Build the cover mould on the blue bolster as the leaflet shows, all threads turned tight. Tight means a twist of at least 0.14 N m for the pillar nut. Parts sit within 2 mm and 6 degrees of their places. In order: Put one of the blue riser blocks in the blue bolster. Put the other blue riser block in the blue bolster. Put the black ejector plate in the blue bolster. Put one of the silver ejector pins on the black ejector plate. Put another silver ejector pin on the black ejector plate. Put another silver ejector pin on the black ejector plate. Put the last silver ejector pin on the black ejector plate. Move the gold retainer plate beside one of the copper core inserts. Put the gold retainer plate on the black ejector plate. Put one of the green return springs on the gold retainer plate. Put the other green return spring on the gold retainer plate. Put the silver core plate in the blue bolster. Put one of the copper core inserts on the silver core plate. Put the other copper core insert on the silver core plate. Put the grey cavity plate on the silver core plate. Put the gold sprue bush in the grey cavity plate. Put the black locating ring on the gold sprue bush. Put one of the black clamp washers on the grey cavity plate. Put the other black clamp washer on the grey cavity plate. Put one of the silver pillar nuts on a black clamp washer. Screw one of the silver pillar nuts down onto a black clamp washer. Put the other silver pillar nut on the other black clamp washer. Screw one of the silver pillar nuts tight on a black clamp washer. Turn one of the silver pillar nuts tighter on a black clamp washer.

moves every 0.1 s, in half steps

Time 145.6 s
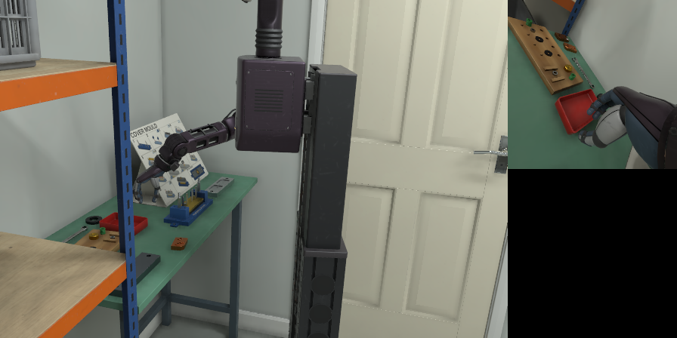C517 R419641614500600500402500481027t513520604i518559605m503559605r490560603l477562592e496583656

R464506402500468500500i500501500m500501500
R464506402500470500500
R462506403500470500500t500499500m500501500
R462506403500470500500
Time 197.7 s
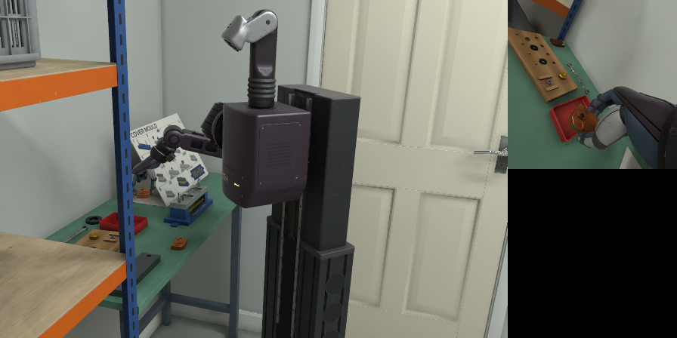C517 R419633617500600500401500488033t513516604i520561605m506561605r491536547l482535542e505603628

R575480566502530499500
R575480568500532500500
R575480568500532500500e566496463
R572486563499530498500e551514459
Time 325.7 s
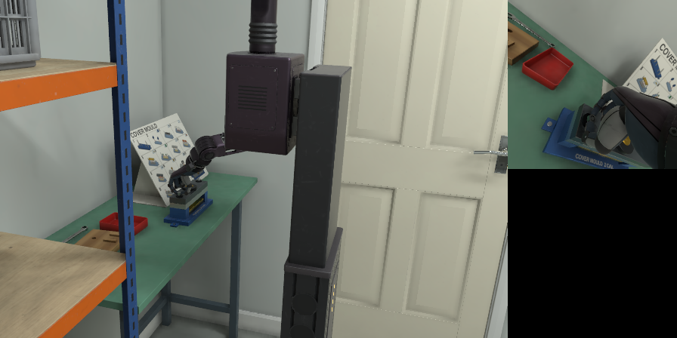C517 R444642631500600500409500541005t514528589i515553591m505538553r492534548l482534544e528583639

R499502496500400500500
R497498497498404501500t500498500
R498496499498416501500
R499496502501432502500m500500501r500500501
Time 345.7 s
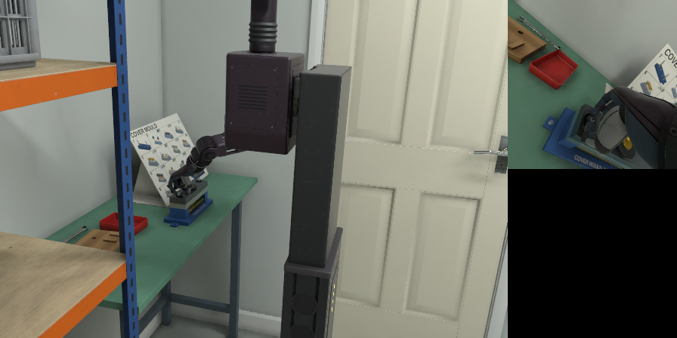C517 R444642631500600500409500542005t515528590i515553592m505537553r492534548l482534544e529582639

R499500498500406500500
R498498499498414501500
R498498499498424501500
R498498501500434500500t500499500i500499500m500500501
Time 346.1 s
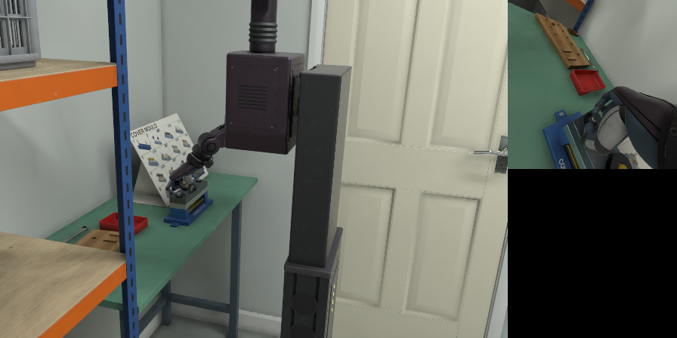C517 R444642631500600500402500478008t515526589i515556591m505537553r492534549l482534544e523565650

R499498502500440500500t500498500m500499503r500500502l500500501
R498498501500442500500l501499502
R497498497500430500500m500500503
R498498494500414500500i499500500m500500502r500500502l500500501
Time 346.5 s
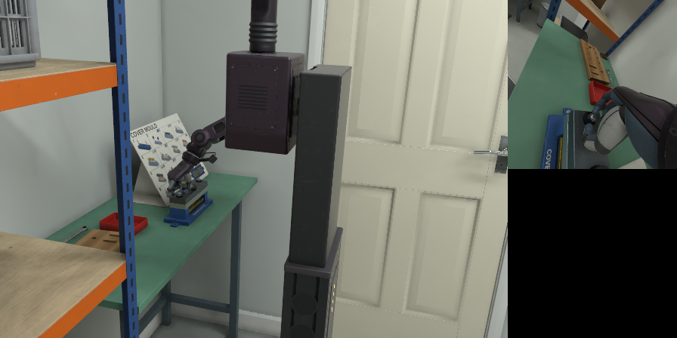C517 R444642632500600501429501430009t515524589i515555591m505537557r492534551l482533546e516564651

R498498492498404501500t500504501m500500506r499500505l500500504
R498498494498398501500
R497498497500414500500e435520485
R499498496500456500500t500502500r500500501
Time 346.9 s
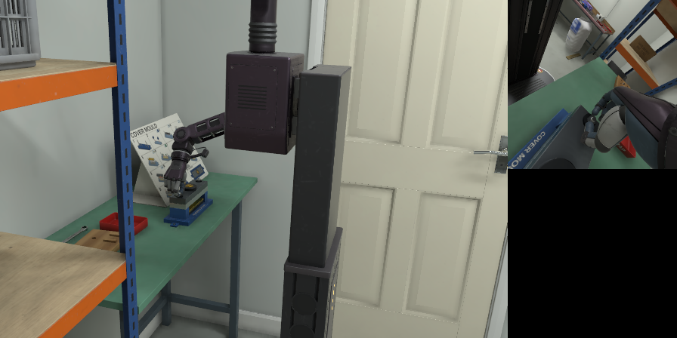C517 R443642631500600499482499402006t515527590i514555591m505536562r491534555l482533549e504570648

R501498498502488499500
R503500497502498499500t499498500
Rt500499499i501497499
Rt500503498i501494498m500500498r500500498l500500498
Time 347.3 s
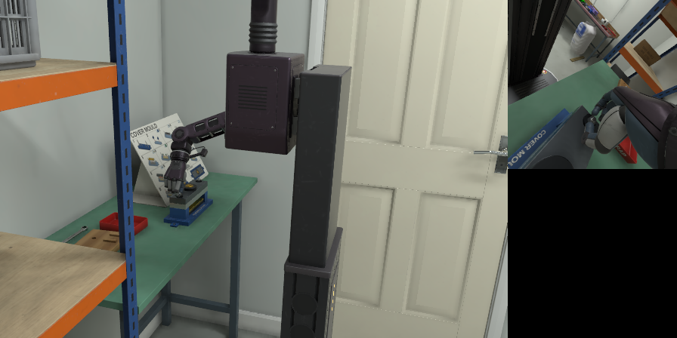C517 R443642631500600500488500401005t515527590i515554591m505536562r492534555l482533550e503570648

Rt501507497i502492497m500500497
Rt500499501i500497501m500500501r500500501l500500501
R501500498500522500500t500499501i500500501r500500501
R502500499500566500500t500503499i500497499m500501500r500500499l501500500
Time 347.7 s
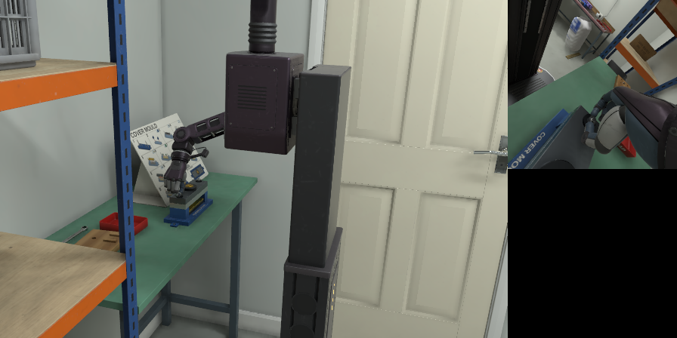C517 R443642631500600500475500403004t515527590i515551591m505536562r492534555l482533550e504570648

R502500501500594500500t501507496i501494496m500500497l500500498
R502498501500598500500t501507496r500500497l501500498
R501498502502594501500t501507497i501492496m500500497l500500498
R500498500501582502500t501506498m500500497r500500498l501500498
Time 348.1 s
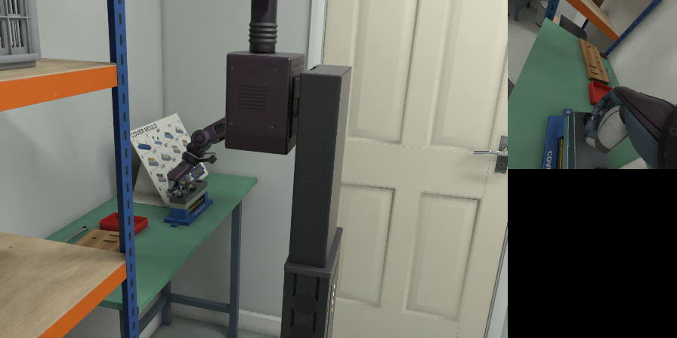C517 R444642631501600501418501443001t515530589i515551591m505537558r492534552l482533547e516564651

R502496499499566502500r500500498
R501496498498560501500m500500497r500500498l500500498e527506494
R501498496500562500500r500500498e540536480
R501498498501572502500m500500498r500500498l500500498
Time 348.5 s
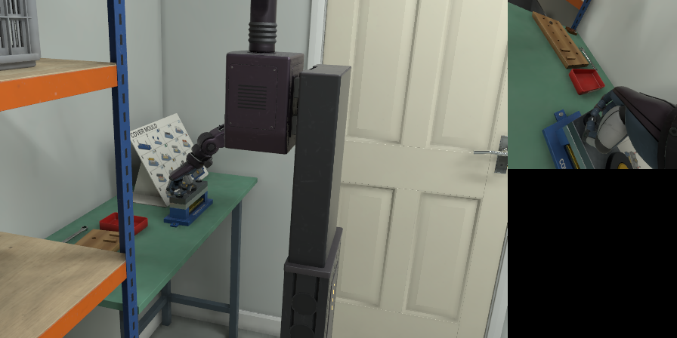C517 R444642631501600500401501487001t515530589i515551591m505537555r492534550l482533545e523566650

R502498499501582502500
R500498500502594501500m500501498r500501498l500501499
R500498500502604501500t501505498m500501499r500501499
R502496501501574502500t500502499i501497498
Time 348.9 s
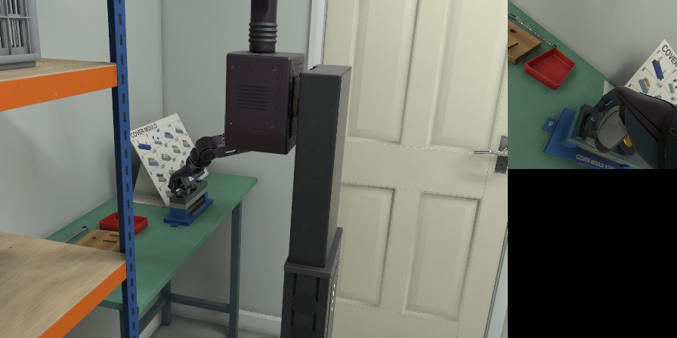C517 R444642631499600500416500554002t515530589i515551592m505538553r492534548l482534544e529583638

R502496499500524500500t499500500i500501500m500499501r500499501l500499500
R500498500502466499500t500497500i500503500
R498500499501420498500t499496500i499504499
R499500498499406498500
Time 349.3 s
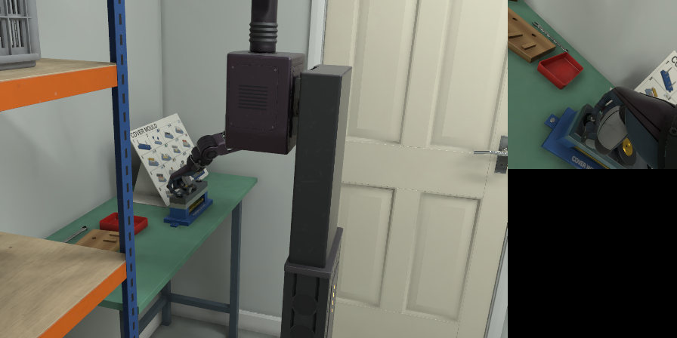C517 R444642631501600501403500523006t514527589i515555591m505537554r492533549l482533544e529579641

R498500499498410501500t500497500m500500502r500500501l501500501
R497498497498418501500t500498501m500500505r500500502l500500503
R498496501500428500500t500498501i500500501m500500505r500501504
R499498502500436500500m500500505r500500504l500500504
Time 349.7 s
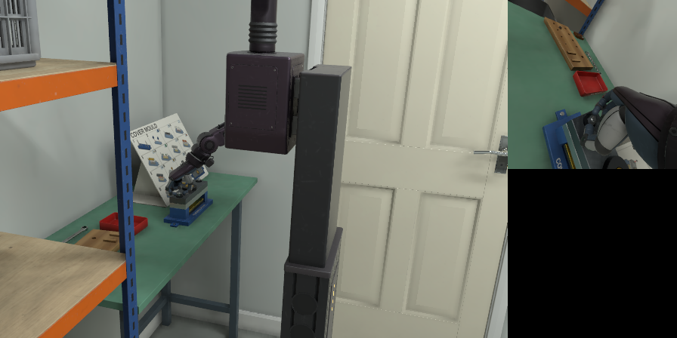C517 R444642631501600501406501466009t514524590i514556592m505536559r492534552l482533546e521564651

R501498502500440500500m500500504r500500502
R500498500500434500500t500499500r500500502l501500503
R499498496498416501500
R496498493498404501500t500505500r500500502l500500501
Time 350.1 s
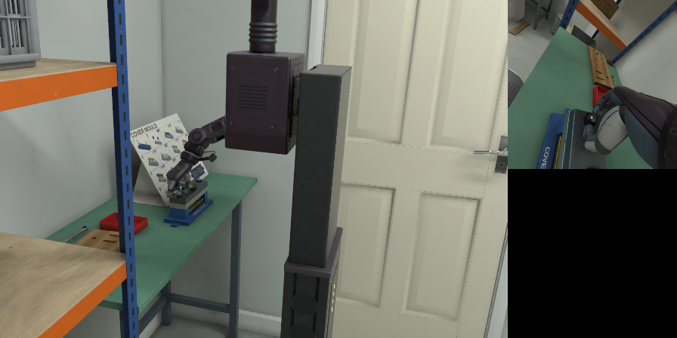C517 R444642632500600500439500421011t514523590i514556592m505536562r492534554l482533550e515565651

R496498493498396501500t500505500
R498498494500406500500
R499498496500446500500
R501500498502482499500t500497500i500498499
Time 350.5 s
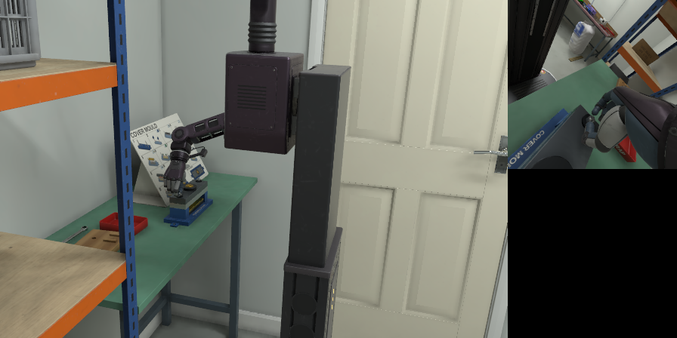C517 R443642631500600499486499401006t514528590i514556592m505536562r492533555l482533550e503571647

Rt501499499i501496498m500500499r500500499l500500499
Rt501504498i501493497m500500497r500500498l500500498
Rt501507497i502492497r500500497l501500498
Rt500502501i500497502m500500502r500500501l500500501
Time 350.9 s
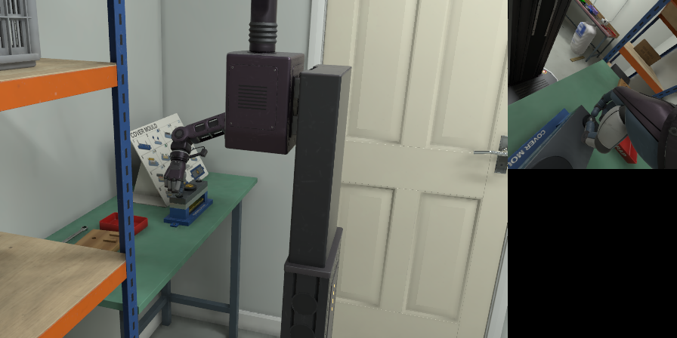C517 R443642631500600500488500401003t515528589i516551590m505536559r492533553l482533548e503571647

R500500500500514500500t500499500i500500501m500500502
R500500500500556500500t500503498i500497498m500501500r499501500l500500499e539482514
R500500500500592500500t500506497i501494496m500500497r500500497
R502500501500600500500
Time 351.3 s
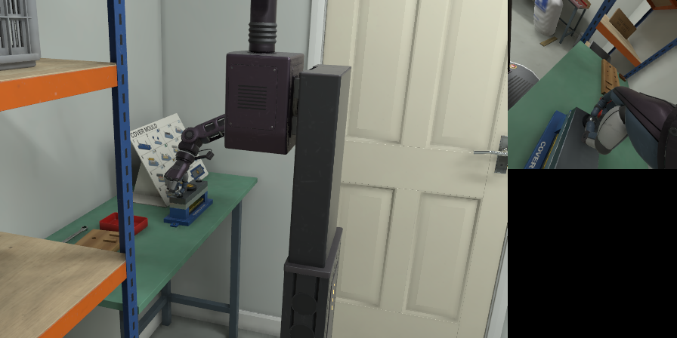C517 R443642631500600500452500412003t515528589i515551591m505537560r492534553l482533548e510568650

R502500501502596499500t501507498i501492497m500500497r500500498l501501498
R502500501500584500500m500500497r500500498
R504500499499570502500i502491496r500500498l500500498
R503500497501560502500m500500497r500500498l500500498e528504496
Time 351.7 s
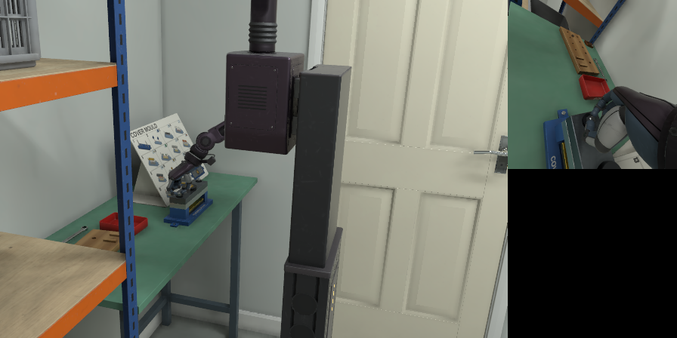C517 R443642632500600500410500457002t515530589i515552592m505536556r492534551l482534546e518562652

R502500493500560500500t500505498r500500498e539534483
R502502493500572500500i501491495m500500498r500501498l500501498
R503502495500584500500e543574455
R501500498501596502500m500501499
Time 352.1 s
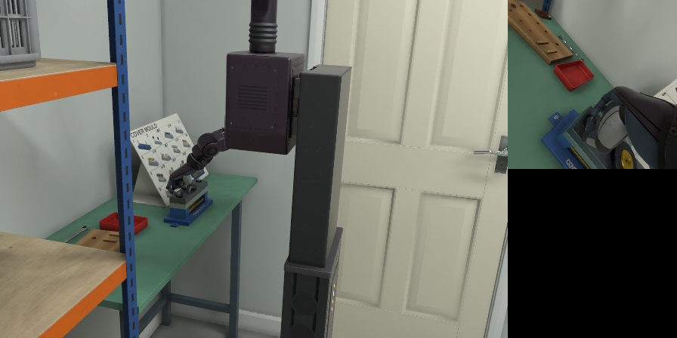C517 R444642631501600499401501517002t514529589i515551591m505537554r492534548l482534543e527573646

R502500499502606501500
R504500501502580501500t501503499i501496498
R502500499502530499500t499500500i500501500m500499501
R500500500502474499500t499497500i499503500
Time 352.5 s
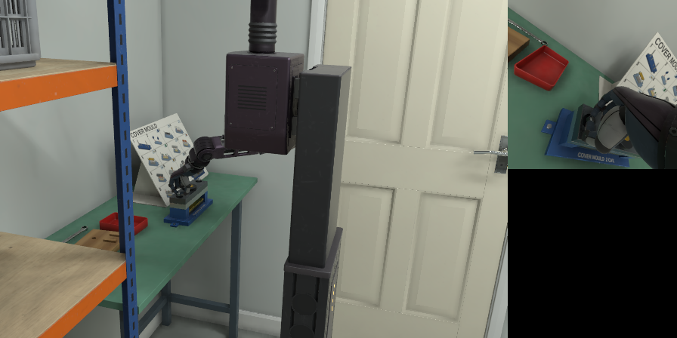C517 R444642631500600500416500555003t515529589i515552592m505537554r492534548l482534543e529588634

R500502500500424500500t499495500i499504500
R499502498500404500500
R498498499500410500500t500498500
R498498499498418501500i500501500
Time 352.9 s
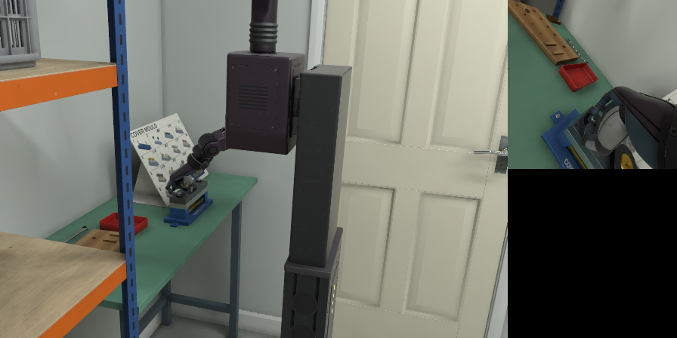C517 R444642631500600500400500492008t514525589i514555591m505536554r492534548l482534543e526571647

R498498501498428501500r500500501l500500501
R499498502500436500500m500500501
R499498502500440500500t500499500m500500503r500500502
R500498500500434500500m500500504r500499502l500500502
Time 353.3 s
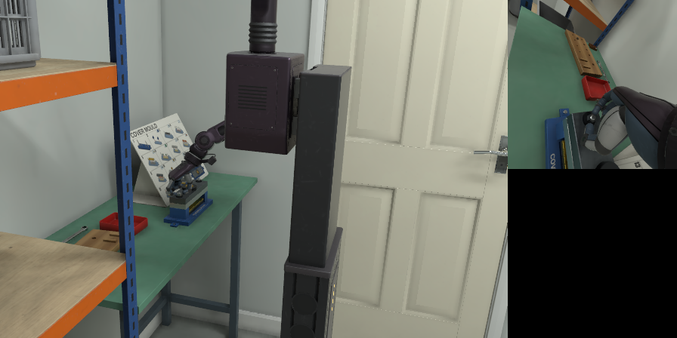C517 R444642632501600500416501446009t514525589i514556591m505536556r492534550l482534544e519563651

R498498494500418500500t500499501m500500504r500499502l500500502
R496498493498404501500t500504501i500495500m500500506r499500505l500498505
R496498493498398501500e433530484
R498498494500404500500i501495500
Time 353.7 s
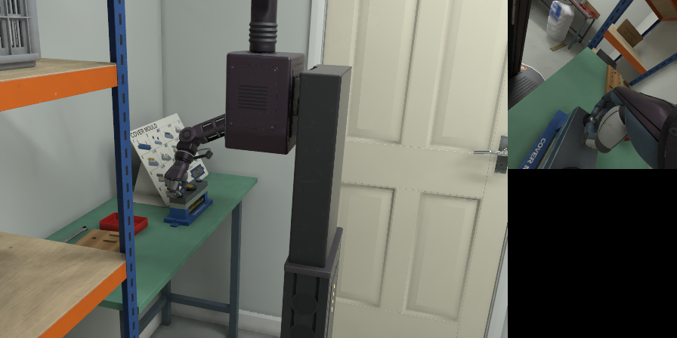C517 R443642631500600500471500404004t514527590i515552592m506536562r491534555l482533549e508570649

R499498498500442500500i500501500
R501500498500480500500t500498499i500498499
Rt501502498i501495497m500500498r500500499l501501499
R501500498502500499500t501506497i501491496m500500497r500500497l501501498
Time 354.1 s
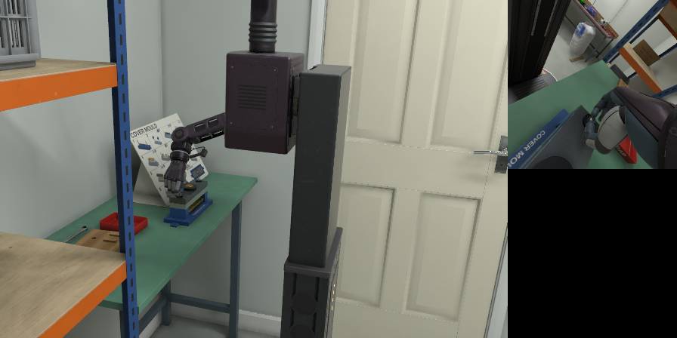C517 R443642631500600499488499401003t514528589i515550591m506536562r491534554l482533549e503571647

hold
R500498500500510500500t501506498i502492497m500500497l501500498
R501500502500550500500t501507497r500500498l500500498
R501500502502590499500m500500497r500500498
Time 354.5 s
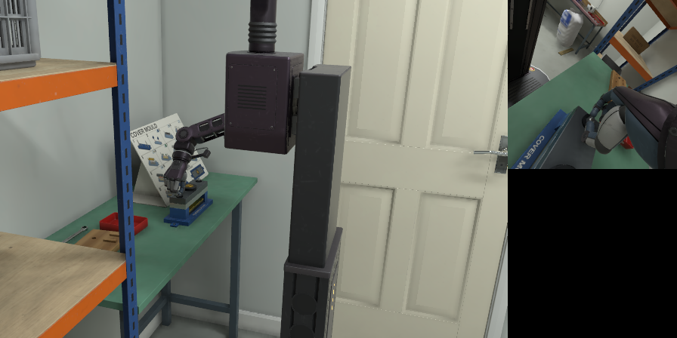C517 R443642631500600500463500407002t515528589i516550591m506536558r491534551l482533546e506570648

R503500503502600499500m500500497r500500498l500500498
R505502503500596500500i500492496r500500498
R504502501500586500500m500500497r500501498l500501498
R504502501500572500500
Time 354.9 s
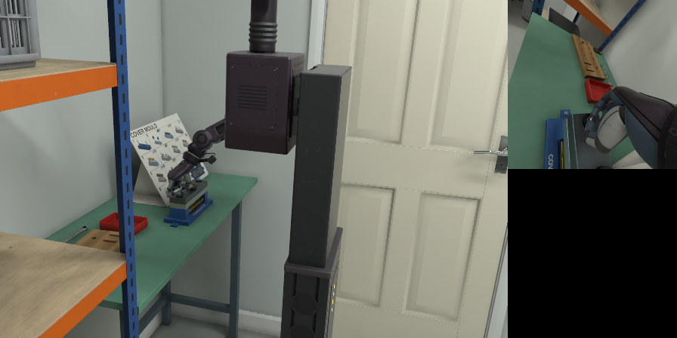C517 R443642631501600500416501445002t515529589i515551592m506536555r492534549l482534545e518564651

R502502499499564502500e529500498
R501502498498562501500t500505498m500501499r500501498l500501499e539532483
R503502497500572500500
R503502497502584499500
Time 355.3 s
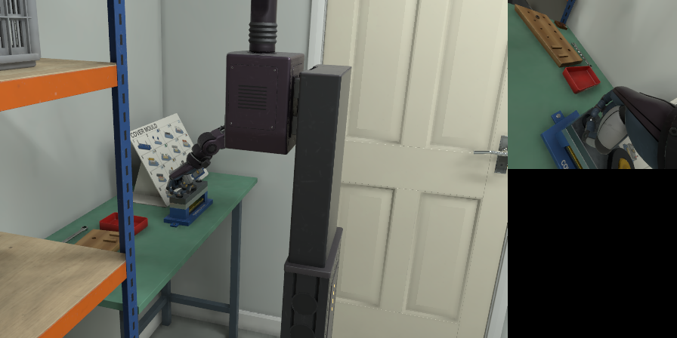C517 R444642631501600499400500492002t515529589i515551592m506537553r492535547l481535543e525569648

R504500499502596501500i502490495r500501499e536592436
R504500499501606502500i502491495
R504500499500580500500t500502499i501496498
R504500499502532499500t499500500i499500500r500499500
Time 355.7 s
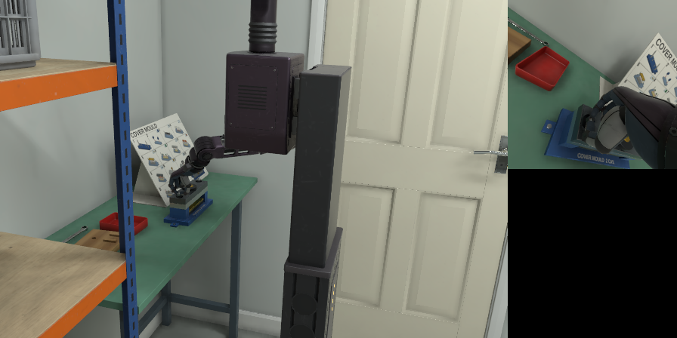C517 R444642631500600499418500558002t515529589i515551592m506537553r492536547l481535543e529588634

R502502499502472499500t500497500i499503500
R501502498500422500500t500495501i499505500
R499502498500406500500t500496500
R498500499500408500500
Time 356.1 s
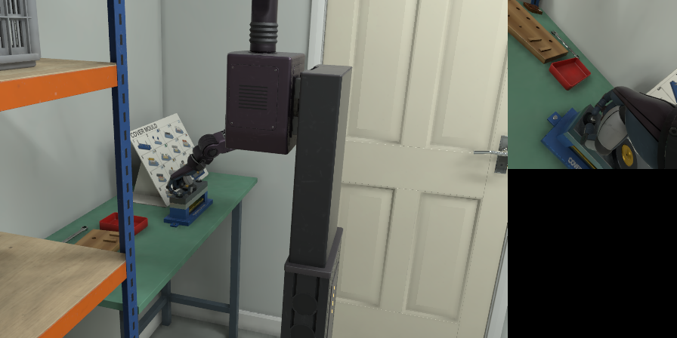C517 R444642631500600500400500507009t514525589i514555592m506537553r492535547l481535543e529576643

R497498497498414501500
R498498501498426501500
R499498504500436500500
R501498502502440499500
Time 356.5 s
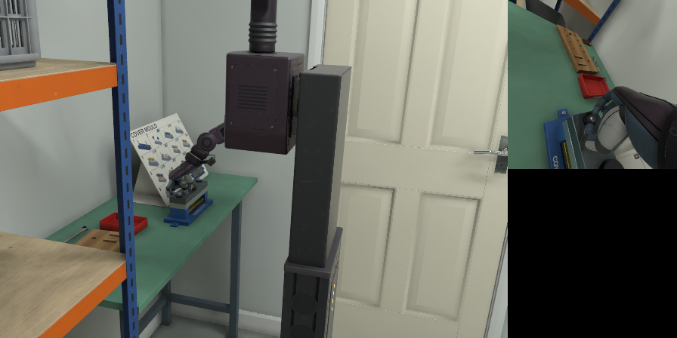C517 R444642632500600500408500460009t514525589i514556592m506537553r492535547l481535543e520564651

R499500498500430500500
R498500494498414501500
R498498492498402501500t500504501i500495500m500499509r500499509l501498507
R496498493500396500500i500499500e431532482
